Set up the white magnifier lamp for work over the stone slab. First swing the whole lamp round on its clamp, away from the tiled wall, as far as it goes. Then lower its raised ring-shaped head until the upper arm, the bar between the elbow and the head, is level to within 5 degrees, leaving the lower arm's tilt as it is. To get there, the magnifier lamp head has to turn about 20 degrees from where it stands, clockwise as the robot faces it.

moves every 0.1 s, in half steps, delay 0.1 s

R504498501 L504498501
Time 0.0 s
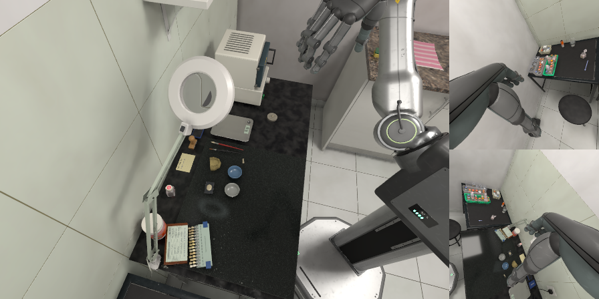C556 R563579365500600500413500450114t518487647i525624648m505625649r485625645l467623622e620570441 L633610166500600500586500550114t518513647i525376648m505376649r485375645l467377622e741557190

R489508500501502504500t500503501i500496501m500496500r500496500l500497501
R467524498502504513500t500507501i500493501m500493500r500493500l500495503
R438542495503506522500t500510501i500491500m500490500r500490500l500493504
R415558493503506527500t500511500i500490500m500489500r500490500l500494503
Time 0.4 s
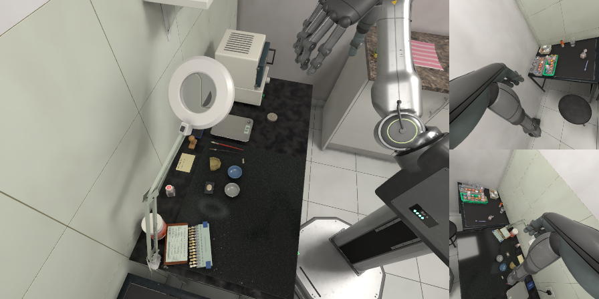C556 R557582364494600501413495452105t518494648i525616650m505618649r485618645l466618625e614574443 L633610166500600500586500550114t518513647i525376648m505376649r485375645l467377622e741557190

R408562490503504527500t500510500i500490500m500489500r500489500l501494503
R414558486504504525500t500510500i500490500m500489500r500489500l500495502
R421552484505504521500t500511500i500490500m500489500r500489500l500495502
R420552480504504523500t500508500i500498500m500498500r500495500l500493502e361578484
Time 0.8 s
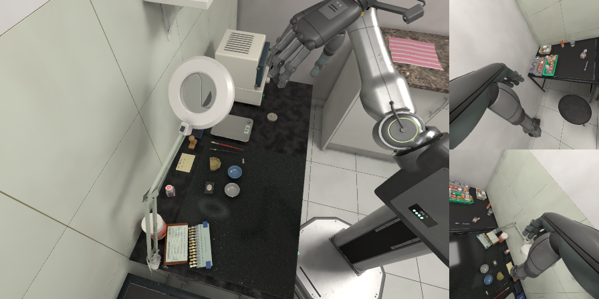C556 R542592362481598503413484454082t518506648i525605649m505605649r485606645l467611628e597583445 L632610167500600500586500550114t518513647i525376648m505376649r485375645l467377622e741557190

R416554474506506525500t500499500i500501500m500499500r500499500e358586476
R413556470505506527500t500499500i500498500m500498500r500499500l500495500e382574474
R414554473506508525500t500503500i500498500m500499500l500498500 L500500500
R423550476506510525500t501521498i500490499m500495499r500498500
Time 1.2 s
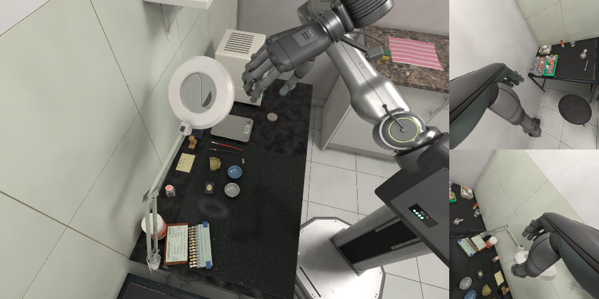C556 R525602357466594507414472457074t518510648i525601649m505601649r485601645l467603630e572599441 L633610166500600500586500550114t518513647i525376648m505376649r485375645l467377622e741557190

R422552476504512529500t500501500i500499500m500499500 L504498501
R414558473505514532500t500496500i501500500m500499500
R413566470507514534500i500503500
R415570469506514536500
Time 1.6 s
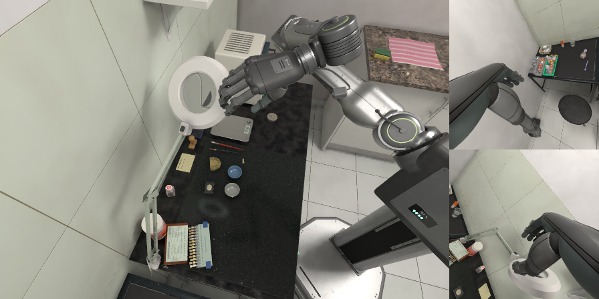C556 R511610353453587511417460461068t518513648i525599649m505600649r485600645l467603630e557611434 L633610167500600500586500550114t518513647i525376648m505376649r485375645l467377622e741557190

R423572472504514536500
R430572475502514535500
R436574477501514532500
R440574478501514532500
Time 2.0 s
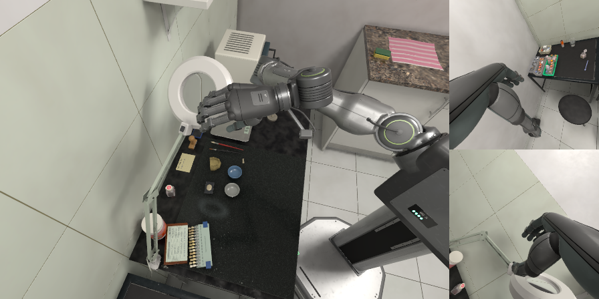C556 R496622348437576517424444467070t518512648i525600649m505600649r485600645l467603630e541637421 L632610166500600500586500550114t518513647i525376648m505376649r485375645l467377622e741557190

R442576477501514532500
R446574478501516532500
R452572480502518530500
R457568482502522530500
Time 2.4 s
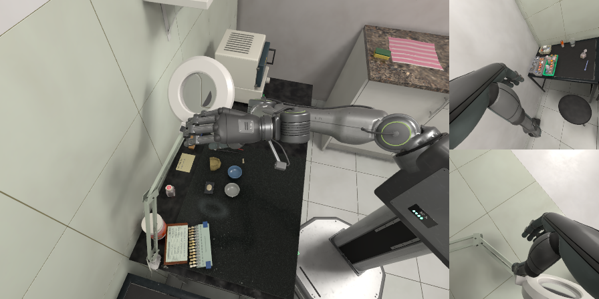C556 R484635343424561523435429474070t518512648i525600649m505600649r485600645l467603630e539678401 L633610166500600500586500550114t518513647i525376648m505376649r485375645l467377622e741557190

R464566483502524529500
R466564481504524529500
R471562481505524527500
R475558480508522526500
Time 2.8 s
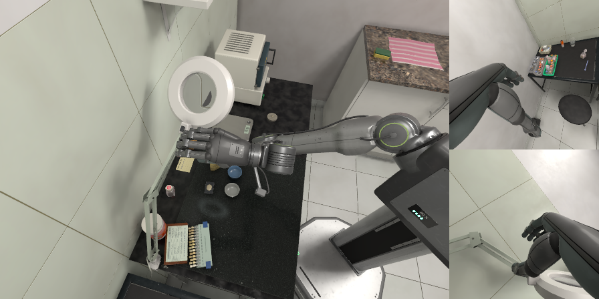C556 R478644341419550532443420481070t518512648i525600649m505600649r485600645l467603630e545699386 L633610166500600500586500550114t518513647i525376648m505376649r485375645l467377622e741557190

R481550482508520520500
R489532490506512513500
hold
hold
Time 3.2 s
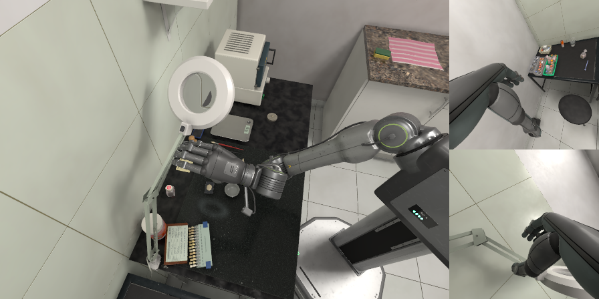C556 R475652338418540542450415484070t518512648i525600649m505600649r485600645l467603630e557716370 L633610166500600500586500550114t518513647i525376648m505376649r485375645l467377622e741557190

hold
hold
hold
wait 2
R503498503
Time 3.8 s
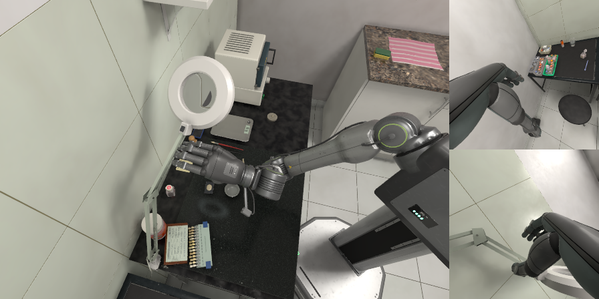C556 R475652338418539542451415484070t518512648i525600649m505600649r485600645l467603630e558717370 L633610166500600500586500550114t518513647i525376648m505376649r485375645l467377622e741557190

hold
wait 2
R481504518t500501500i500499500m500499500r500499500l500499500
R460512534t500505500i500495500m500496500r500495500l500496500
R442520547m500495500l500495500
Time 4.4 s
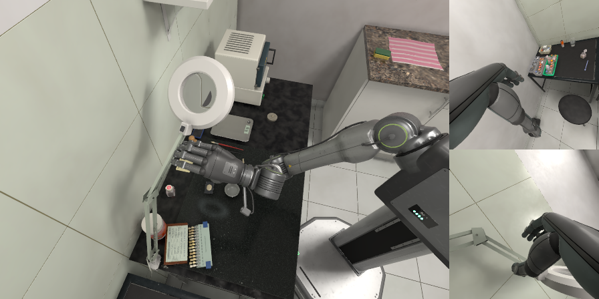C556 R472653340418539542451415484068t518513648i525598649m505598649r485599645l467601630e557716374 L633610166500600500586500550114t518513647i525376648m505376649r485375645l467377622e741557190

R440524548498502499500t500505500i500495500m500495500r500495500l500496500
R445522540t500504500i500495500m500495500r500495500l500496500
R456520529t500504500i500495500m500495500r500495500l500496500
R470514517t500504500i500495500m500495500r500495500l500496500
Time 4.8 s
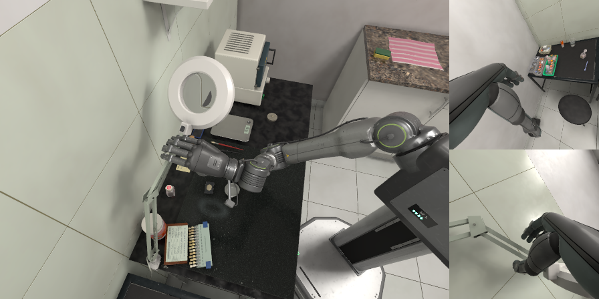C556 R462657347419540543450415485055t518519648i525591649m505592649r485592645l467595630e556712384 L633610167500600500586500550114t518513647i525376648m505376649r485375645l467377622e741557190

R483508511t500504500i500495500m500495500r500495500l500496500
Rt500504500i500496500m500495500r500495500l500496500
Rt500504500i500496500m500495500r500495500l500496500
Rt499504500i500496500m500495500r500495500l500496500
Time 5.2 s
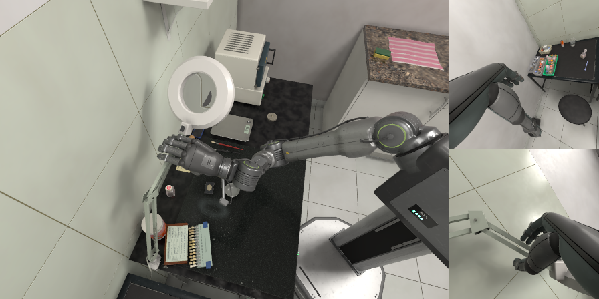C556 R459658348419540543450415485045t518523648i525586649m505585649r485586645l467590630e556711386 L633610166500600500586500550114t518513647i525376648m505376649r485375645l467377622e741557190

Rt499505500i500496500m500495500r500495500l500495500
Rt500505500i500496500m500495500r500495500l500495500
Rt500505500i500496500m500495500r500495500l500495500
Rt500505500i500496500m500495500r500495500l500495500
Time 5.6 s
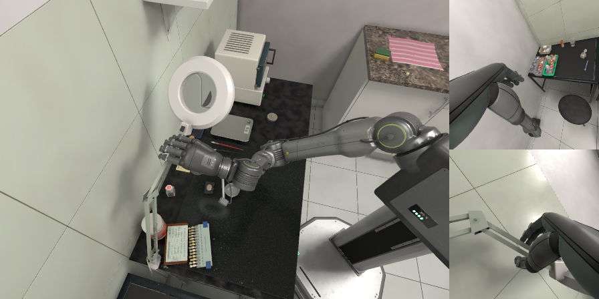C556 R459658348419540543450415485035t518528648i525581649m505580649r485580645l467585630e556711386 L633610166500600500586500550114t518513647i525376648m505376649r485375645l467377622e741557190

Rt500505500i500496500m500495500r500495500l500495500
Rt500505500i500496500m500495500r500495500l500495500
Rt500505500i500496500m500495500r500495500l500495500
Rt500501500i500496500m500495500r500495500l500494500
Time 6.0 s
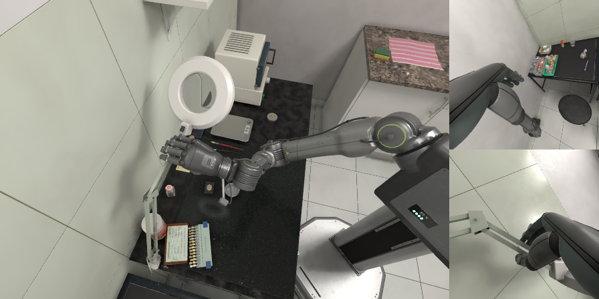C556 R459658348419540543450415485023t518534648i525576649m505573649r485573645l467578630e556711386 L633610166500600500586500550114t518513647i525376648m505376649r485375645l467377622e741557190

Ri500496500m500495500r500495500l500494500
Ri500496500m500495500r500496500l500494500
Ri500495500m500497500
R502496501i500495500
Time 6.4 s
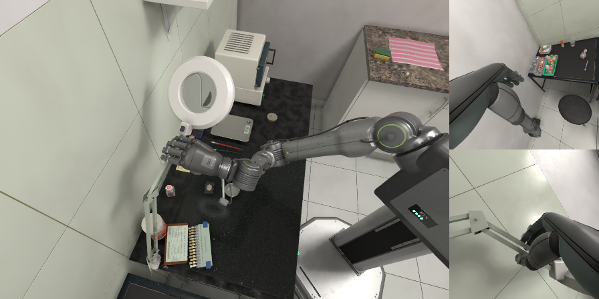C556 R459658348419540543450415485018t518533648i525571649m505567649r485568645l467571630e556711386 L633610166500600500586500550114t518513647i525376648m505376649r485375645l467377622e741557190

Rt500509498i500498499m500499499r500498500l501498500
Rt502525492i500491496m500495497r500496500
Rt504538485i499485493m500491496l501497499
Rt505541482i499482492m500491496l501496499
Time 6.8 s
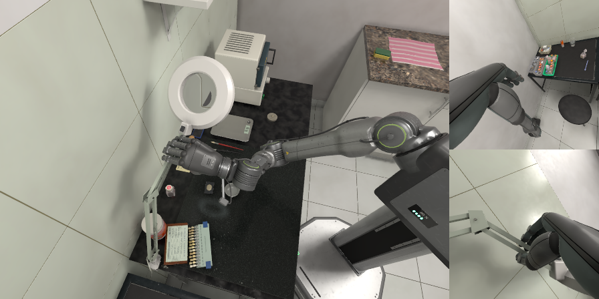C556 R459659349419540543450415485010t518538647i525567648m505562647r485564645l467570630e556711386 L632610166500600500586500550114t518513647i525376648m505376649r485375645l467377622e741557190

Rt504538483
R513490492499502502500t504536484l501495499
R528486481501510503500t503532486i499486494l501495499
R548484466501522503500
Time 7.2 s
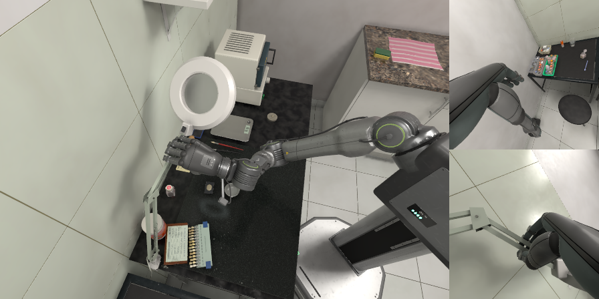C556 R460660349420541544449415486000t519542646i525564646m505557644r485564645l467569630e556713384 L632609167500600500586500550114t518513647i525376648m505376649r485375645l467377622e741557190

R565484449501532503500
R576484436499540502500t503533486l501495498
R580486427499544502500
R578486420499548502500i500487495
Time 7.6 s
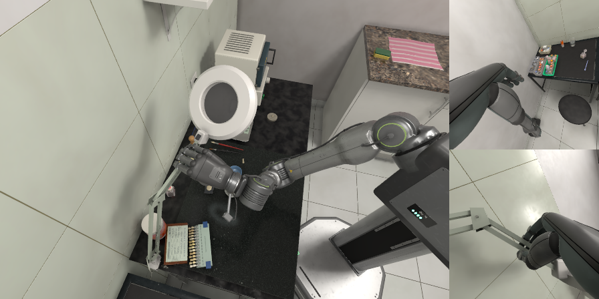C556 R471660341431541560447415497001t518542646i524564646m505557644r485564645l467568630e561720356 L632609167500600500586500550114t518513647i525376648m505376649r485375645l467377622e741557190

R572486413501548503500
R567486409501548503500t503532486i500488495
R560486405501548503500t503531487i499489496
R552488404502548501500m500501501l501497499
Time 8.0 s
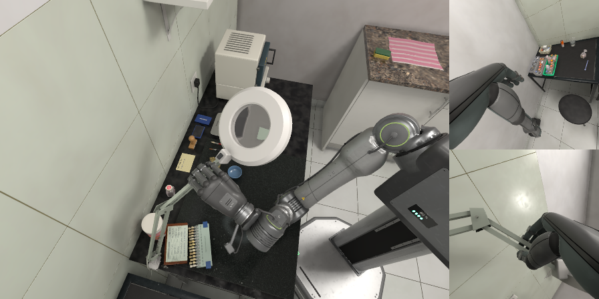C556 R484660328451540577448415512001t518542646i525564647m505556644r485564645l467567630e568720325 L633610166500600500586500550114t518513647i525376648m505376649r485375645l467377622e741557190

R544488403502546501500t503530488i499490496
R535486409502544501500t503529488
R527486418499538502500t503528489
R519486435499530502500t502528489i500490496
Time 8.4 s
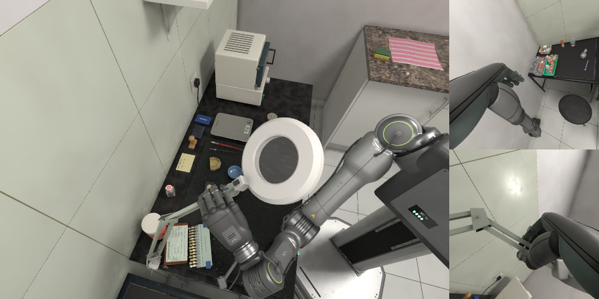C556 R491659314470540587452415522002t518541646i524564647m505557645r485564645l467567630e570713310 L633610166500600500586500550114t518513647i525376648m505376649r485375645l467377622e741557190

R511488451499524502500t503529488l501499500
R507488469499516502500
R505486481
Rt503527489
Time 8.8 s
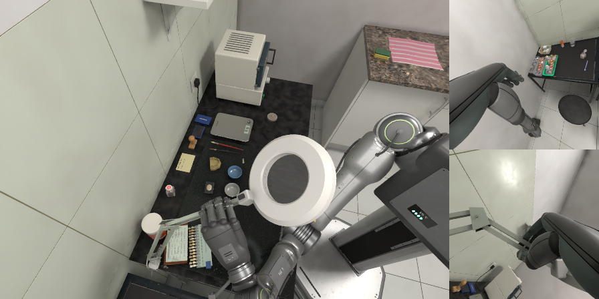C556 R493660308482540590456415529002t518542646i525565647m505558645r485564645l467570631e567706303 L632609167500600500587500550114t518513647i525376648m505376649r485375645l467377622e741557190

hold
Rm500501500
hold
R505490485501498504500t503526489i499490496
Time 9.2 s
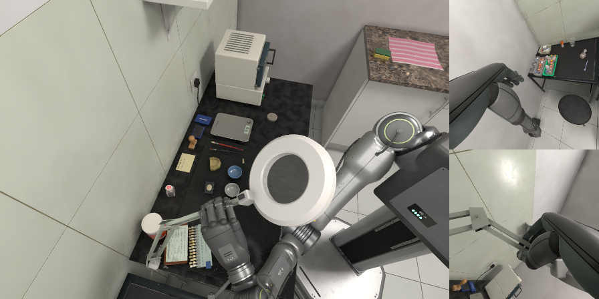C556 R493660308482541590456415530002t518542646i525565647m505559645r485564645l467570631e566705302 L632609167500600500586500550114t518513647i525376648m505376649r485375645l467377622e741557190

R505498493500496511500t503527489i499489496
R505510498497494520500
R509522499496496528500t504528488i500488495m500499500
R511532498494498534500t505529489i499484494m500496500r500499500
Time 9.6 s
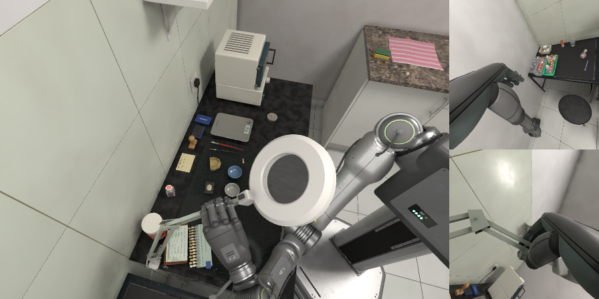C556 R493660308477540589461413529001t517544646i524567648m505559645r485564645l466573631e567707303 L633610166500600500586500550114t518513647i525376648m505376649r485375645l467377622e742557190

R511540498493500536500t505527489r500497500
R508538496492502533500t505526490i499483494 L501498503
R506534496494502530500t505523491i500486495m501498499
R504524495496502524500t505520493i500488496m501499499r500496498
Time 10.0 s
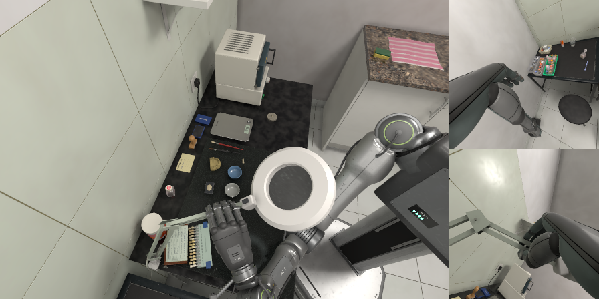C556 R494667308468539587480408534000t517544646i524567648m505558647r485562645l466573631e572711305 L633610166500600500586500550114t518513647i525376648m505376649r485375645l467377622e741557190

R503518497498500518500t504517495i500490497r500497499
R501512496498500512500t504515495i500491497m500501500
Rt504514495r500499500
Rt504513496i500492497
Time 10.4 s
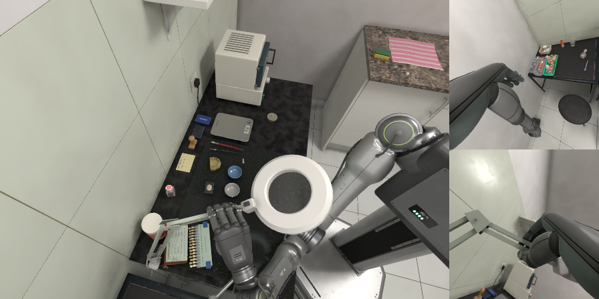C556 R494670308465538586487407535002t517543647i524567648m505559647r485561645l466572631e573713305 L633610166500600500586500550114t518513647i525376648m505376649r485375645l467377622e741557190

Ri500490497
Rt505517494i500489496
Rt505518494i499488496m500499500
R501502498501502503500t505519494i499487496m500498500r501498499
R499506496500502506500
R501508498499502508500 L501500503
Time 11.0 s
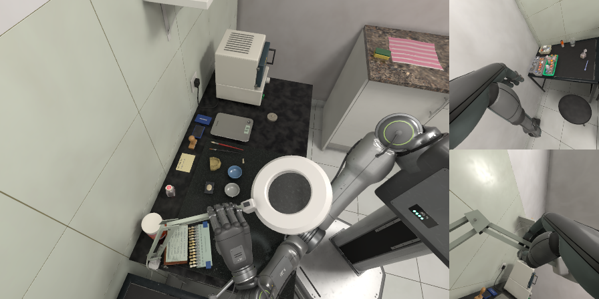C556 R494670308464538586488407536002t517543647i525567649m505558647r485561645l466572631e573713305 L633610166500600500586500550114t518513647i525376648m505376649r485375645l467377622e741557190

R499508497498502510500t505516495i499489496m499500500r500499500l501496499
R499508497t504513496i499491497m500501500r500501500
Rt504510497i500493497m500502501
Rt504508498i500494498
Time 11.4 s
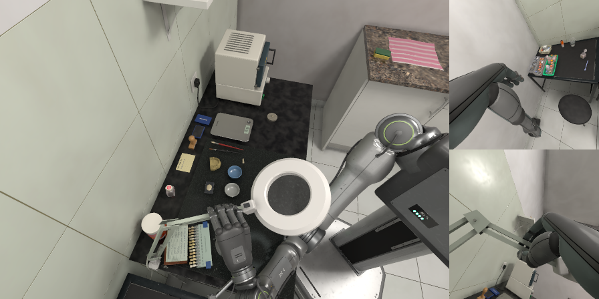C556 R494671308463537585492407537003t517543647i524567649m505559647r485562645l466572631e573713306 L633610166500600500586500550114t518513647i525376648m505376649r485375645l467377622e741557190

hold
Rt504509497i500491497
Ri500491497r500499499 L499498502
Rt502505499i500496499r500499500l501498499
Rt500500501i499501500r500501500l500501500
Rt500499500
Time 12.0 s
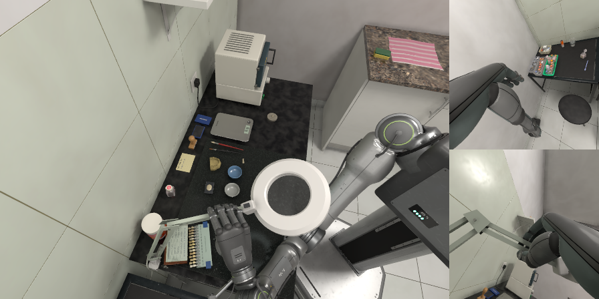C556 R494671308463537585492407537004t518542647i525567649m505560648r485561645l466572631e573713306 L633610166500600500586500550114t518513647i525376648m505376649r485375645l467377622e741557190

Ri500501500m500501500r500502500l500501500
Rt500499500m500502500
R503498499t500498500i500501500m500502500r500502500l501500500
Rt500495500i500504499m500506500r500505500l501504499
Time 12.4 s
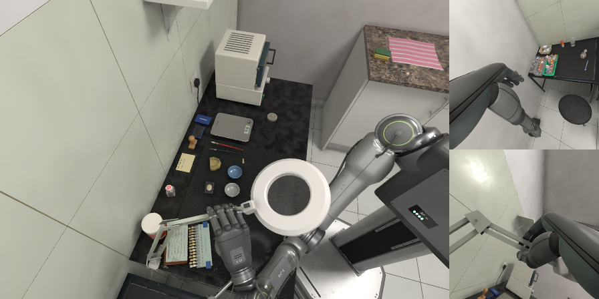C556 R494671308463537586492407536007t518541648i525570649m505561648r485564645l465575631e573713306 L633610166500600500586500550114t518513647i525376648m505376649r485375645l467377622e741557190

Rt500492500i500509499m500513501r500510500l502507499
Rt500490500i500513499m500515500r500511499
Rt500489500i500512500m500516500r500515500l501511499
Rt500488501i500510501m500515501r500515500l500510500
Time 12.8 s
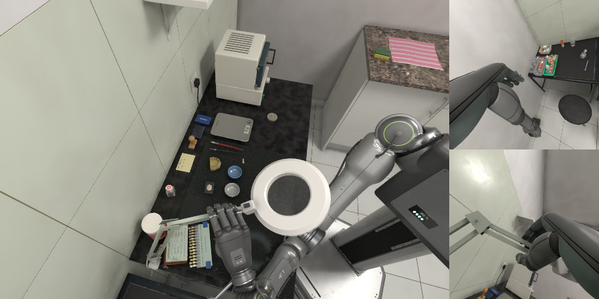C556 R494671307463536586492407536025t518533648i525579648m505573648r485573644l467581630e573713305 L633610166500600500586500550114t518513647i525376648m505376649r485375645l467377622e741557190

Rt500488500i500509501m500514501r500513501l500511500
Rt500488500i500509500m500512500r500513500l500510500
Rt500493500i500506500m500507500
Rt500498500l500503500
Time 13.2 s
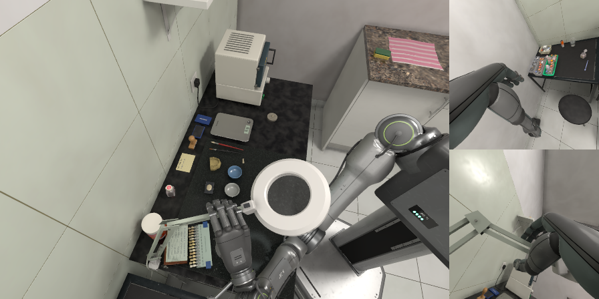C556 R494671307464536586492407536058t517517648i525593649m505593649r485592645l467596630e573713305 L633610166500600500586500550114t518513647i525376648m505376649r485375645l467377622e741557190

hold
R503496497
R509492486
R517482464
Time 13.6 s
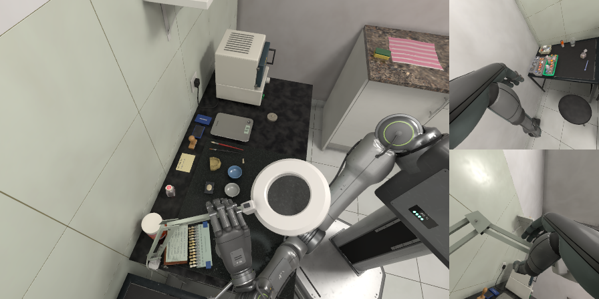C556 R494671306464536586492407536060t517516648i525595649m505594649r485595645l467598630e573712305 L633610166500600500586500550114t518513647i525376648m505376649r485375645l467377622e741557190

R527472442
R534464423
R538460414
R536464417
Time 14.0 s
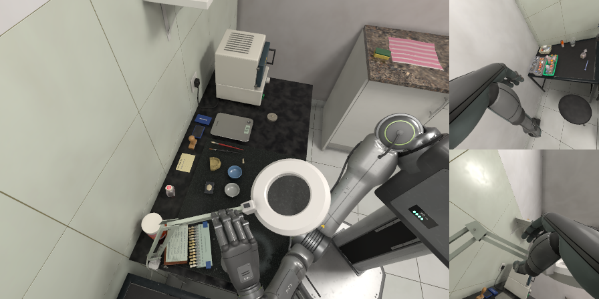C556 R500666294464536586493407536060t517516648i525595649m505594649r485595645l467598630e575707295 L633610166500600500586500550114t518513647i525376648m505376649r485375645l467377622e741557190

R531468432
R522478457
R512486479
hold
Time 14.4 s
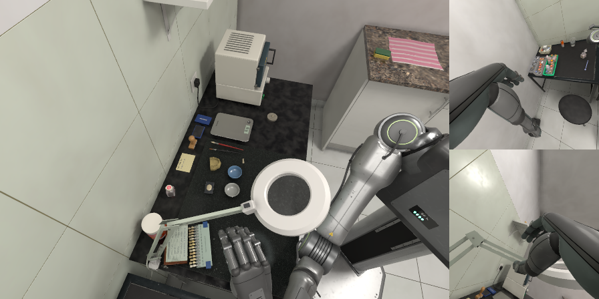C556 R504661284464536586493407536060t517517648i525595649m505594649r485595645l467598630e577701289 L633610166500600500586500550114t518513647i525376648m505376649r485375645l467377622e741557191

R501498503
hold
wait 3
R500500506
hold
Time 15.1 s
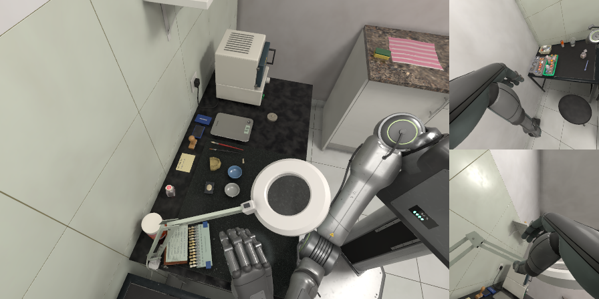C556 R504661284464536586492407536060t517517648i525595649m505594649r485595645l467598630e577701288 L633610166500600500586500550114t518513647i525376648m505376649r485375645l467377622e741557191

hold
hold
hold
hold
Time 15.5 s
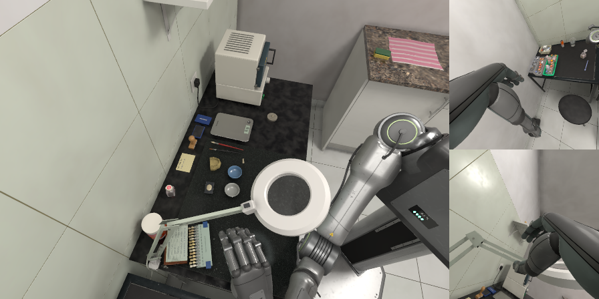C556 R504662284464536586492407536060t517517648i525595649m505594649r485595645l467598630e577701289 L633610166500600500586500550114t518513647i525376648m505376649r485375645l467377622e741557191

hold
hold
hold
hold
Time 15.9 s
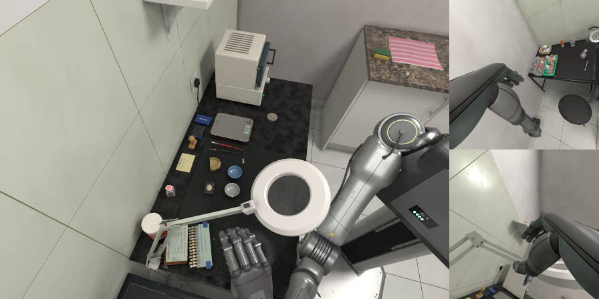C556 R504662284464536586492407536060t517517648i525595649m505594649r485595645l467598630e577701289 L633610166500600500586500550114t518513647i525376648m505376649r485375645l467377622e741557191

done
